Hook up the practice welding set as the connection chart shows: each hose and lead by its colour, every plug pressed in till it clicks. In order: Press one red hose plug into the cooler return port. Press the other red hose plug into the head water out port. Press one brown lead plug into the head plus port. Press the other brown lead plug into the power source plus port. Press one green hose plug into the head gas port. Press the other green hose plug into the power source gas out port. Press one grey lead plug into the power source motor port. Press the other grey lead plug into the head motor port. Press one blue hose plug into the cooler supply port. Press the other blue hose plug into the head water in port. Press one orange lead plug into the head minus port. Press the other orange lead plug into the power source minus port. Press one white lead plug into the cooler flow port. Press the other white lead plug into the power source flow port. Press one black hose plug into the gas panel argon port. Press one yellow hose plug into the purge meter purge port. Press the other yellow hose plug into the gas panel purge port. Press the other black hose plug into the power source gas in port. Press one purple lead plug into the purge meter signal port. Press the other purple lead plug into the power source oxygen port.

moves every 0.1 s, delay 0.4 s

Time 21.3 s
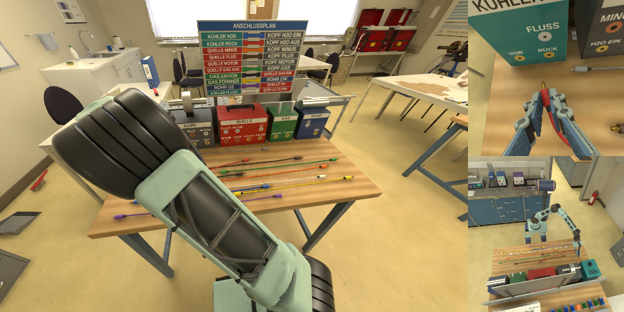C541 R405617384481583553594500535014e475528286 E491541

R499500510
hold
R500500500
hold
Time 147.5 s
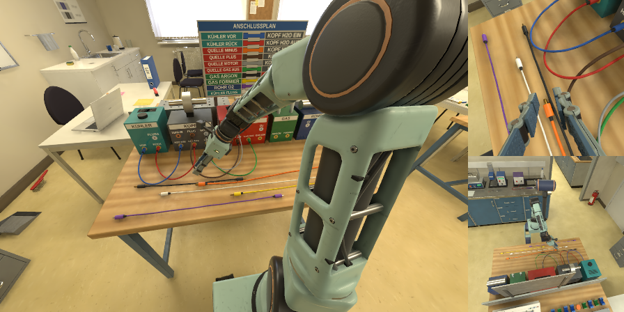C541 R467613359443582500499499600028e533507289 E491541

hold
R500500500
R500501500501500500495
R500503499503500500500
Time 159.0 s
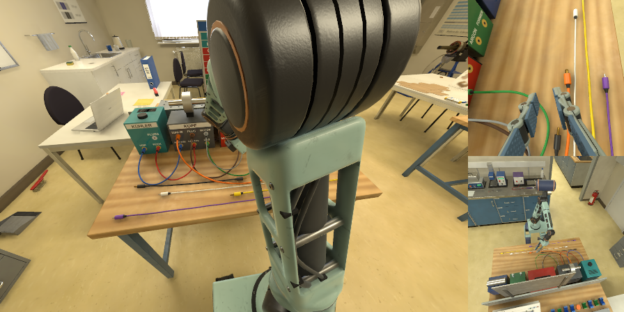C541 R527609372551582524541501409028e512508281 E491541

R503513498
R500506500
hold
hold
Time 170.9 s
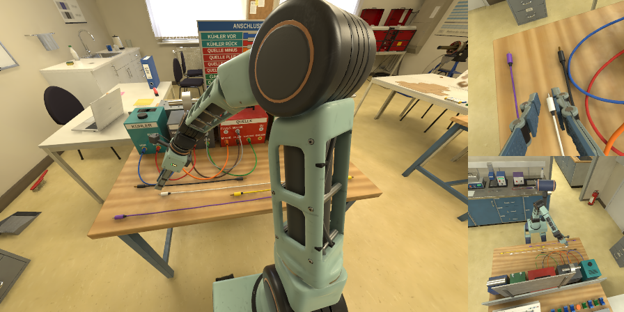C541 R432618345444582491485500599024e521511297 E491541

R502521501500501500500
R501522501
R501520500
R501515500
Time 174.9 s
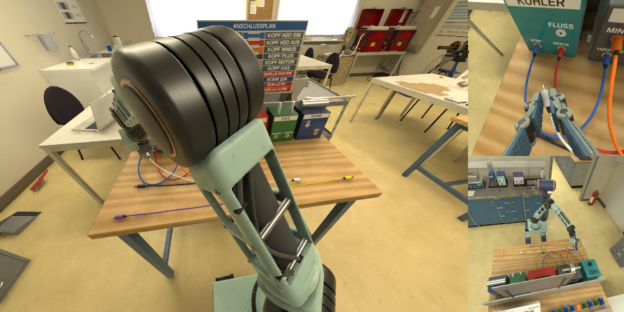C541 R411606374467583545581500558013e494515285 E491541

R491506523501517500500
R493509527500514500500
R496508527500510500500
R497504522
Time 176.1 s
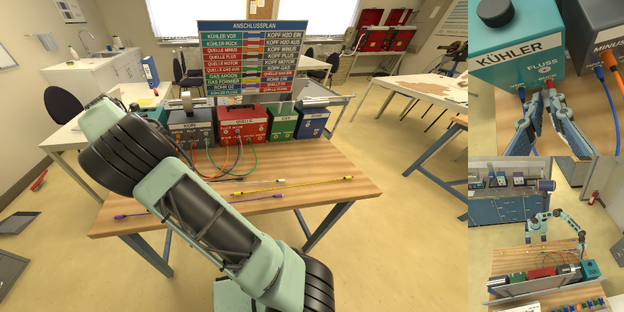C541 R402609396491583556599500516013e468538293 E491541

R503500509
R501500510
R500500509
R499500509
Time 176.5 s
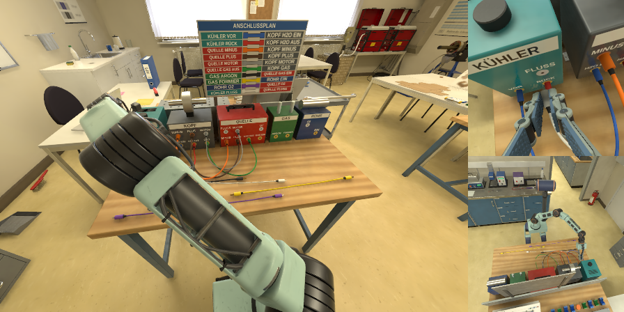C541 R403609397491582556599500516013e468538293 E491541

R499499509
R499500509
R498500509
R498500511
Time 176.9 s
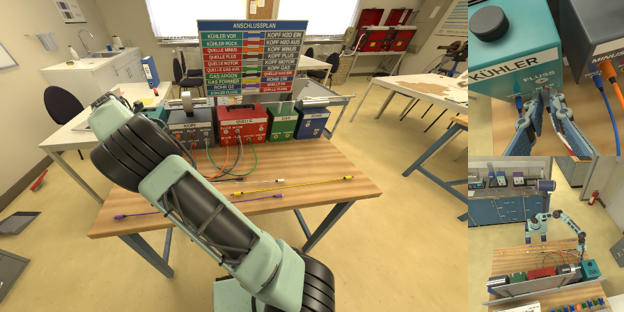C541 R403609401491582556599500515013e468540296 E491541

R498500514
R498500518
R498500520
R500500517
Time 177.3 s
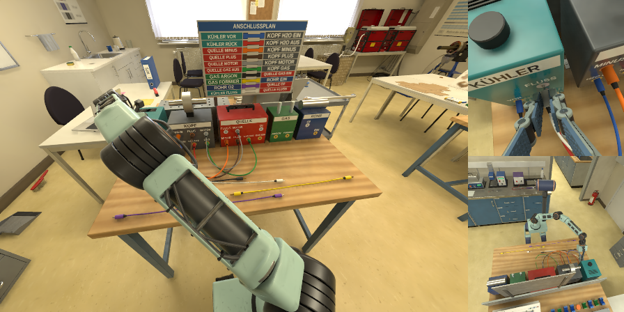C541 R403609404492583555599499515013e467543300 E491541

hold
R501499508
R501499505
R502499502
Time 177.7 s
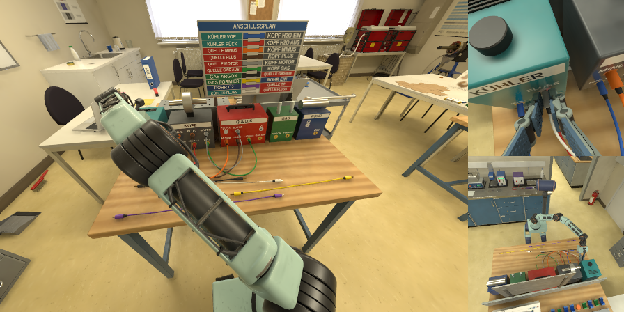C541 R402609407492584554599499515013e467546304 E491541

R502499498
R502499498
hold
hold
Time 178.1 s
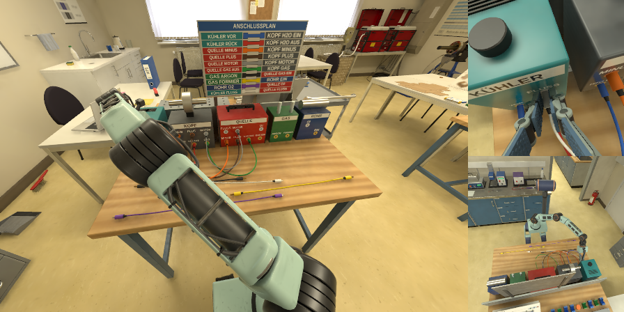C541 R402610406491583555599500516013e467545303 E491541

R502499498500501500511
hold
hold
hold
R500497497
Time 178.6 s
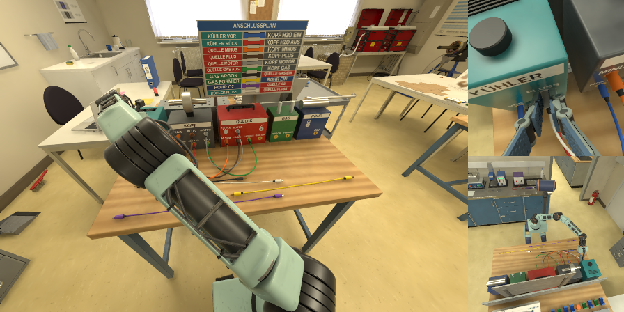C541 R402610406491582557599500516013e467544301 E491541

R501490493
R506481486
R513474479500501500500
R524475477500505500500
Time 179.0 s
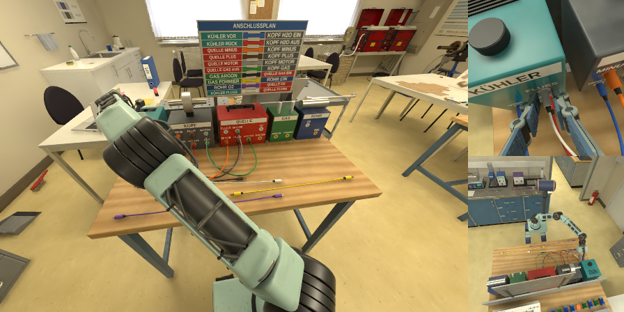C541 R403609406491582557599500515024e467543300 E491541

R537486480499510500500
R546498484499514499500
R551503486499516499500
R550505487499518499500
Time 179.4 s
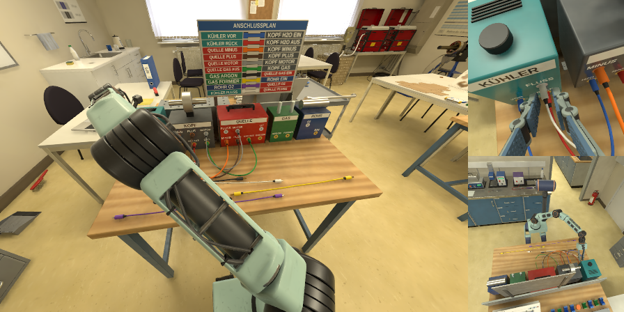C541 R405602400491582557599500515024e470536295 E491541

R552506488499519500500e505491482
R551506488499519499500
R551506488499519499500
R551506488500519499500
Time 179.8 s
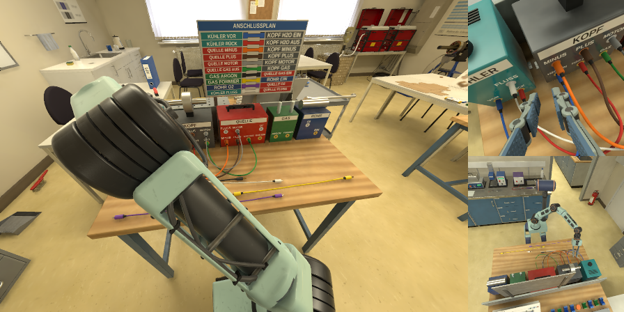C541 R424599393501582557600501497024e477526284 E491541

R551506487500519499500
R550505487499518499500
R551505488499518499500
R551506488499519499500
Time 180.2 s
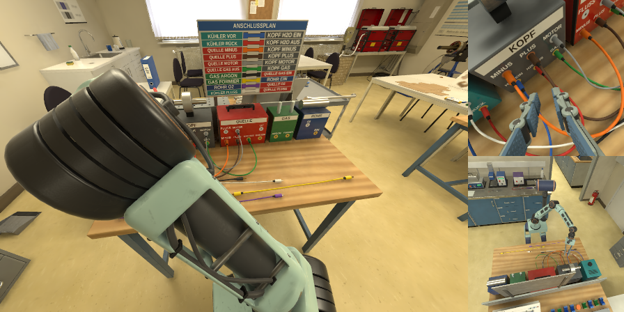C541 R446601388517582554595501470024e480522277 E491541

R551506487500519500500
R550505488500518500500
R550505487499518499500
R550506487499518499500
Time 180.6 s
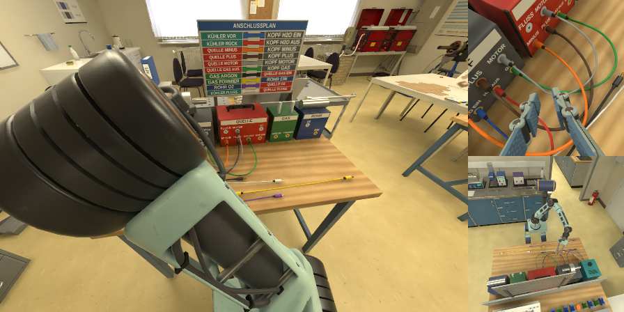C541 R468603383531582548584501445024e483519274 E491541

R550506487500518499500e500500502
R551505487500519500500e499501504
R549505488499518500500
R550505487499518500500
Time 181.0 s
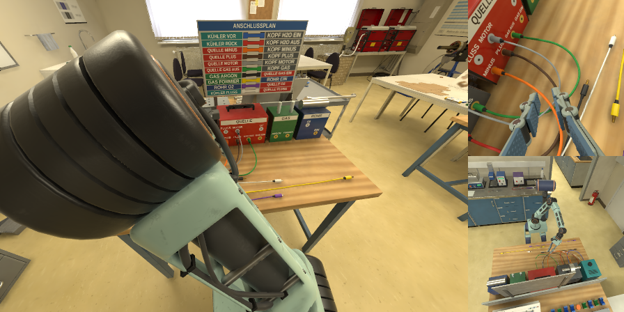C541 R490605377542582537566501425024e486517273 E491541

R550504487500518499500
R551503487500518499500
R551503487500517500500
R546507488500514500500
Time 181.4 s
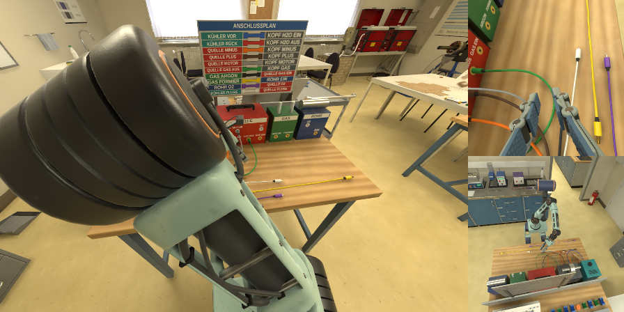C541 R513608372551583524543501410024e487516275 E491541

R538515490500510499500
R525520494500506499500
R512519497
R503513499
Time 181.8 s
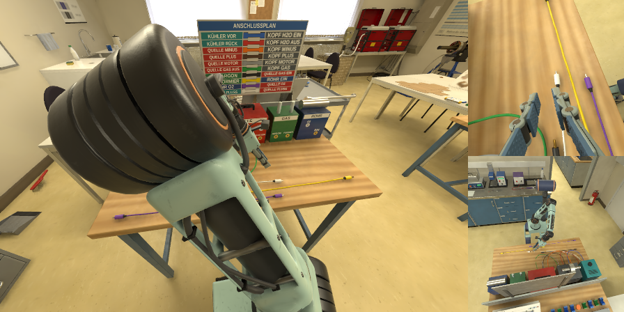C541 R535609367555583510517500402024e489516279 E491541

R500506499500500500500
R500501500
hold
hold
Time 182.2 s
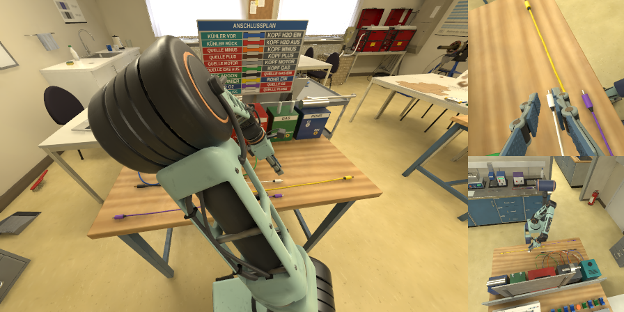C541 R547617364557582504507500400024e488518285 E491541

R500507501
R501515501500500499500
R501521500
R501522500
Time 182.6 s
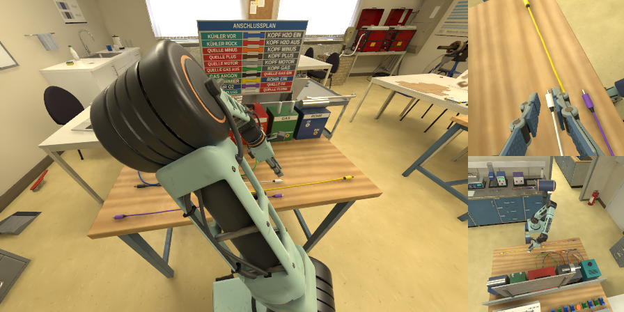C541 R547618364557582504507500400024e487519286 E491541

R500519499
R500514499
R499510500500500500500
R500508500
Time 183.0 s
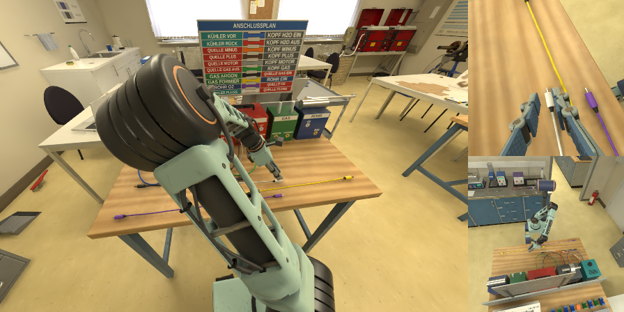C541 R547625364557582504507500400024e485522289 E491541

R500505501
hold
hold
hold
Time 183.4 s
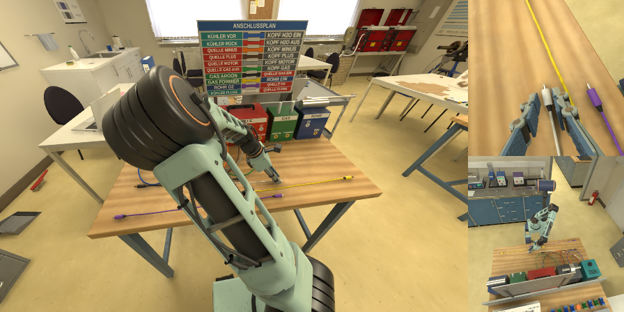C541 R547631364558582504507500400024e482525292 E491541

R500500500500500500476
hold
hold
hold
hold
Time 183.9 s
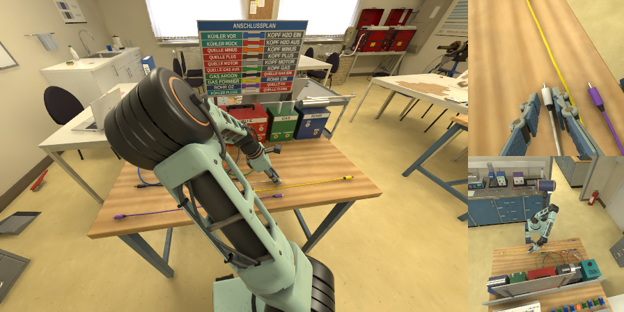C541 R547632364558582504507500400024e482525293 E491541

hold
R500495500
R500487500
R497477502500498500500
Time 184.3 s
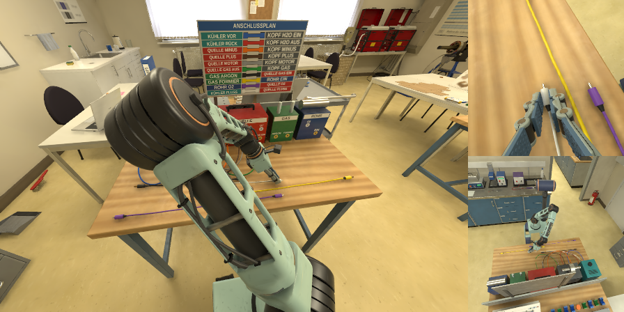C541 R547632364558582504507500400013e482525293 E491541

R493470505500494500500
R487471508500489500500
R484478510500485500500
R481486513500482499500
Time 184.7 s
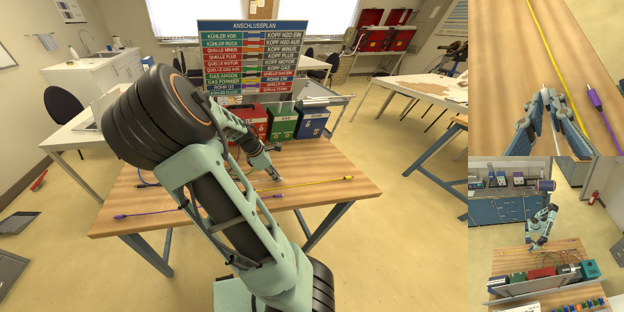C541 R547628364557582504507500400013e483524292 E491541

R480492514500482499500
R479494514500482500500
R478494515500482501500
R478493514500482501500
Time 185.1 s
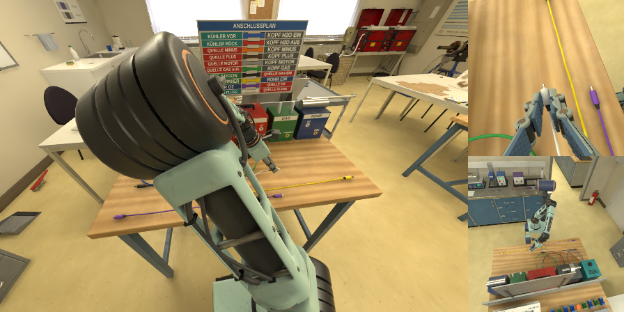C541 R541617368555582515525500403013e488518283 E491541

R479493514500482500500
R479493514500482500500
R478493514500481500500
R478492514501481501500
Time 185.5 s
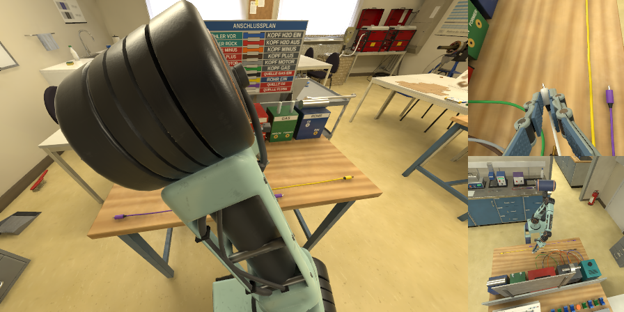C541 R532614374550582529550500414013e493514278 E491541

R479492514501482501500
R479492514500482500500
R478492515500482500500
R479493515500482501500
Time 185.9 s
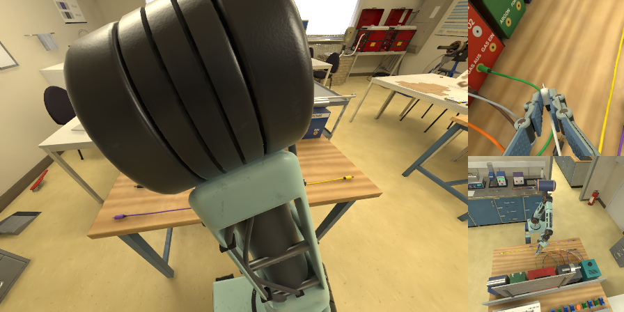C541 R522611380540582541572499431013e499511275 E491541

R479494514500482501500
R478495514500482500500
R477496514501482500500
R477498514500482501500
